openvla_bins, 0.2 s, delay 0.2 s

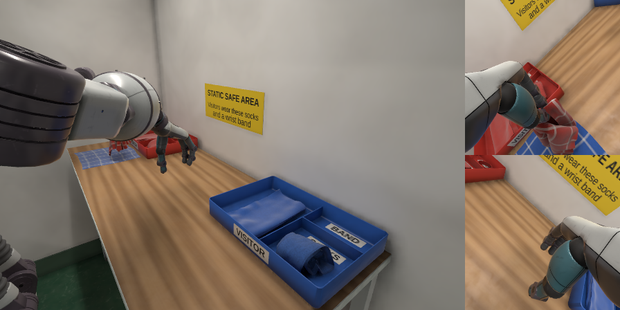R -200 29 886, -2 94 35, 63 -27 73, 79, tips 22 8 153, 30 107 154, 5 107 155. L -538 -142 1205, -1 93 36, -95 10 -28, 0, tips 20 -46 154, 29 -62 155, 5 -59 153. Base. Camera 477, 1 -93 -36

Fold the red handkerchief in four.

128 128 128 128 128 128 169 128 128 128 128 128 128 128 128 128 144 133 112 129 136 131 0 128 128 128 128 128 128 128 128 128 128 128 128
